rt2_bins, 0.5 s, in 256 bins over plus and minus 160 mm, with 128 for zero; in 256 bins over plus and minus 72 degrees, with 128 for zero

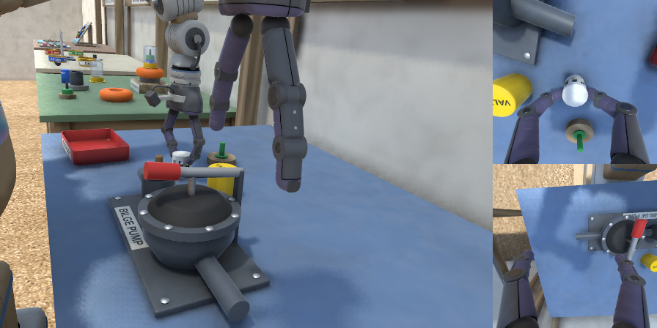R 335 -226 221, 0 0 -100, 0 100 0, 126, tips 0 -74 146, 0 74 147. L 396 217 48, -1 0 -100, -44 90 0, 34, tips 0 26 146, 0 -25 146. Base. Camera 210 -495 305, 40 85 -34, 91 -39 10

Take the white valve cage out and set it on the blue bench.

0 128 128 128 128 128 128 0 128 128 128 128 128 128 128 127 125 128 128 125 215 128 141 132 128 110 134 128 128 128
